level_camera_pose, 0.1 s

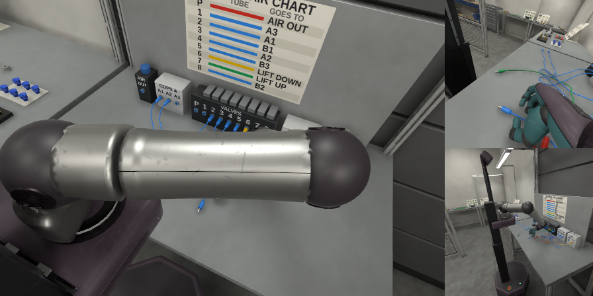R 1 671 393, -12 92 -37, -94 1 33, 14, tips 17 26 107, 17 67 108, 6 43 74, -10 40 66, -22 39 59. Base. Camera 1584, 5 76 65, 100 -7 0
R500668348488592463406501533014t500500500i500500500m500500500r500500500l500500500 B500500500

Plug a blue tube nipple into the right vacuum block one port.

R499670347485592464407500537013l501500500
